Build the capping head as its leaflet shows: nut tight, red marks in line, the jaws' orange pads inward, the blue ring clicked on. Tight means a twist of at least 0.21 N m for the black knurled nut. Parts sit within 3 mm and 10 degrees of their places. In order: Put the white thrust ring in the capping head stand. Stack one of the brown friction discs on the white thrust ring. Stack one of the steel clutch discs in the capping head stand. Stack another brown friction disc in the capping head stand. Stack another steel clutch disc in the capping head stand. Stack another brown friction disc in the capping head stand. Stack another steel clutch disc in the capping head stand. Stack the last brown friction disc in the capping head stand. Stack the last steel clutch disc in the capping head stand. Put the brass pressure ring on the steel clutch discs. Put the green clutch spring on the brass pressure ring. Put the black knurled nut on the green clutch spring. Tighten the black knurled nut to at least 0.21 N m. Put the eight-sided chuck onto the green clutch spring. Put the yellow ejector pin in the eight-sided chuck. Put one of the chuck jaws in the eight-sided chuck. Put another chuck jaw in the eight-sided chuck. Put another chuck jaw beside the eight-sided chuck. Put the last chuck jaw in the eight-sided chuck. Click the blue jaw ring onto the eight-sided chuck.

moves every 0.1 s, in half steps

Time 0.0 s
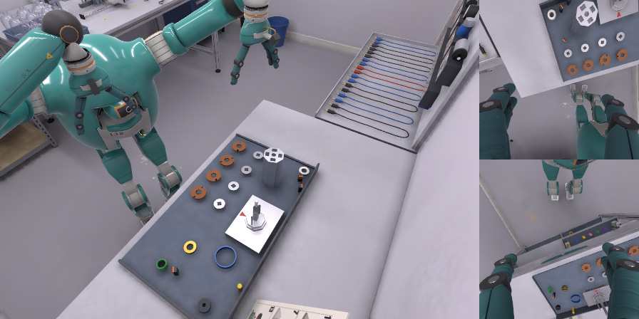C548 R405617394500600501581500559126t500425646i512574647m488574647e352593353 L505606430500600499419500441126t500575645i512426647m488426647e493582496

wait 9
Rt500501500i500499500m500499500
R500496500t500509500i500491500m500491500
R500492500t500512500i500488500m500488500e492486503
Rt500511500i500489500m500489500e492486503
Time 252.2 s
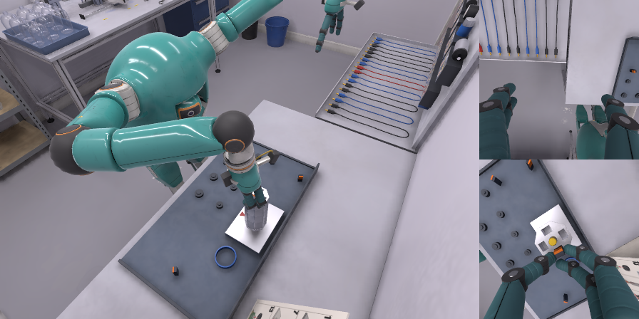C548 R498637340511599506546500411004t500488645i512515647m488502644e417592340 L569606477500600499444500417126t500575645i512426647m488426647e536582536

Rt500496500i500503500m500505500
Ri500503500
Ri500500499m500509501
Rm500508502
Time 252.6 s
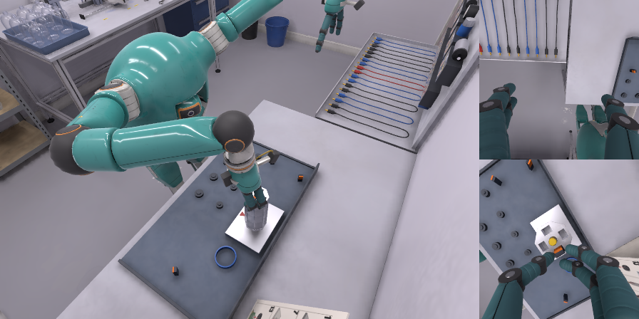C548 R498637340511599506546500411012t500484645i512517647m488509645e417592340 L569606477500600499444500417126t500575645i512426647m488426647e536582536

Ri500498500m500507502
Ri500499500m500504501
hold
Rt500499500
R500494500m500501500
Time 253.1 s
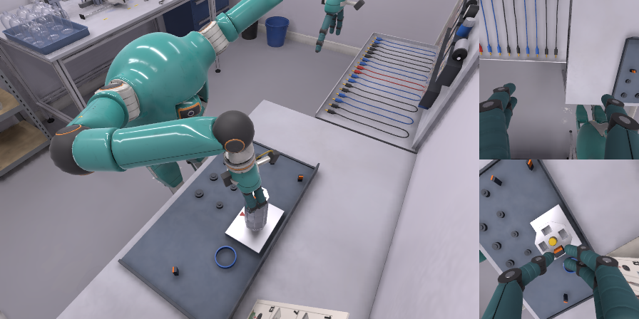C548 R498637340511599506546500411015t500484645i512516647m488515646e417592340 L569606477500600499444500417126t500575645i512426647m488426647e536582536

R500486500
R500480500
R500478500e502488505
R500484500e502488505
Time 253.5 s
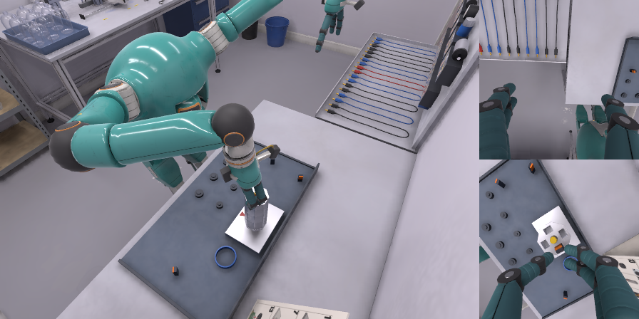C548 R498633340512599506546500411015t500483645i512516647m488515646e418590341 L569606477500600499444500417126t500575645i512426647m488426647e536582536

R500492500
hold
hold
R502490505t500497500i500503500m500503500
R504482513500498500500
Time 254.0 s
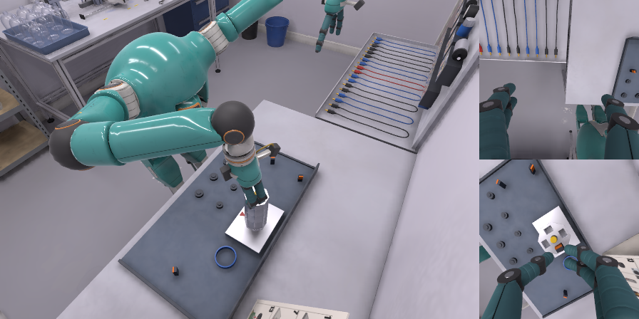C548 R498632341511599506546500411016t500483645i512516647m488516646e418589341 L569606477500600499444500417126t500575645i512426647m488426647e536582536

R514484539500494500500i500502500
R522494566499490502500
R530498585496486503500
R534498595496484503500e542484519
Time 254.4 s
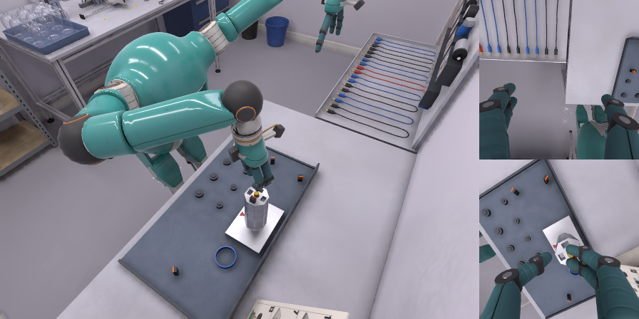C548 R502630353510599506552500415021t500480645i512518647m488518646e423587344 L568606477500600499444500417126t500575645i512426647m488426647e536582536

R533500596497482501500e546482524
R533500596497480501500e550486526
R533504596496480503500e555490529
R533506596496478503500e557488534
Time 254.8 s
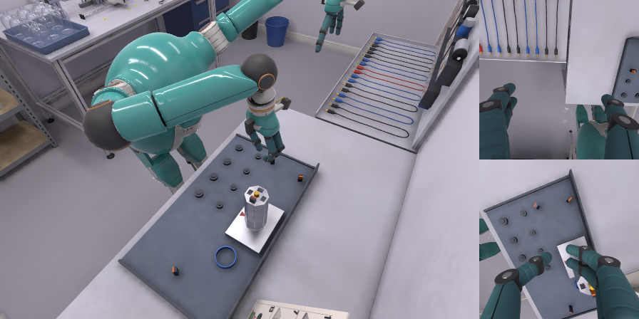C548 R509630374508600504564498423021t500480645i512518647m488518646e434584349 L568606477500600499444500417126t500575645i512426647m488426647e536582536

R532522594496478503500e557494534
R531536588497478501500
R527552577496480500500
R522572566496480500500
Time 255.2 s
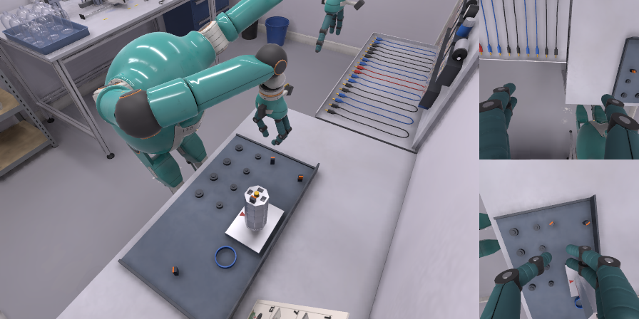C548 R516637393506600502576497435021t500480645i512518647m488518646e447584356 L569606477500600499444500417126t500575645i512426647m488426647e536582536

R516584547497480501500
R511590531497482501500e532534508
R505590516498484499500e521530502
R503580508498488499500e513532496
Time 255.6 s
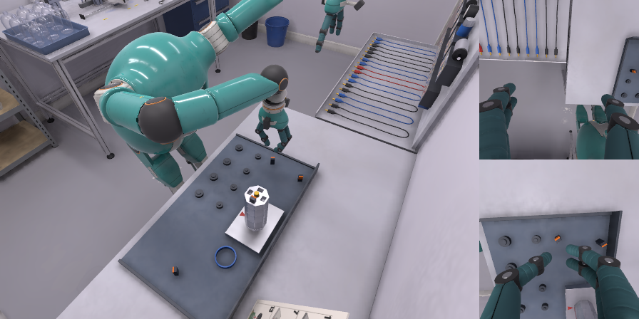C548 R519656401505600500584496446021t500480645i512518647m488518646e454591358 L569606477500600499444500417126t500575645i512426647m488426647e536582536

R499558502498492499500
R500536500
R500514500
hold
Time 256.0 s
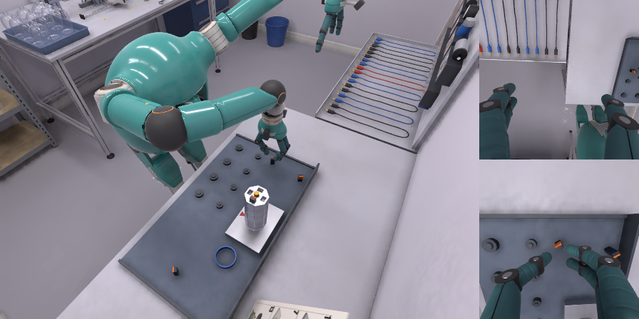C548 R519665401506600499586495449021t500480645i512518647m488518646e456595358 L569606477500600499444500417126t500575645i512426647m488426647e536582536

hold
R501500498
hold
hold
hold
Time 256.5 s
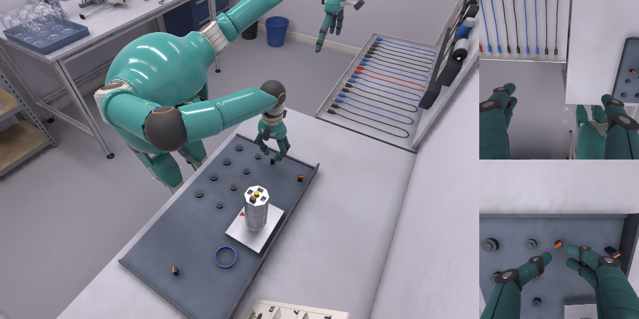C548 R519665401506600499586495449021t500480645i512518647m488518646e456595358 L569606477500600499444500417126t500575645i512426647m488426647e536582536

R500506500
R500514500
R501526498
R501532498
